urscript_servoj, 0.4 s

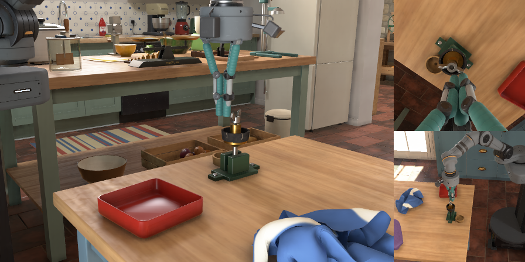R joints -22 -12 42 70 -22 80 122, 574 311 138, -1 1 -100, 93 -35 -1, 2. Torso joints 704. Base. Camera 1077 -345 314, -64 73 -26, 75 66 0
servoj([-0.3893, -0.2049, 0.7367, 1.2301, -0.3872, 1.3946, 2.1270])
rq_move(251)
set_torso([0.704])
set_base([0.000, 0.000, 0.0000])

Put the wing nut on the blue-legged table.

servoj([-0.3880, -0.1863, 0.7729, 1.1594, -0.4093, 1.4375, 2.0938])
rq_move(253)
set_base([0.000, 0.000, 0.0001])
